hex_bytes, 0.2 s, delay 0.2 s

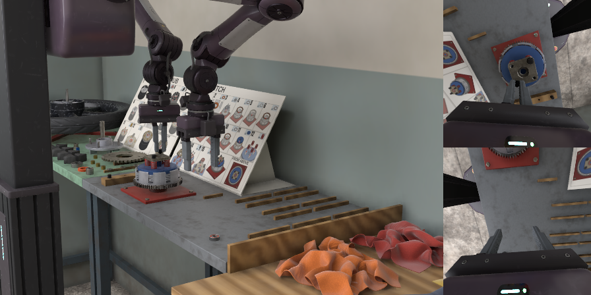R -51 377 1564, 0 100 1, 84 0 55, 66. L -172 383 1785, 0 100 0, -98 0 -17, 9. Base. Camera 508, 0 21 98, 100 0 0

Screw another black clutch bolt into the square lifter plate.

80080080080080080066F8008008007FC7FE84BC91800800800
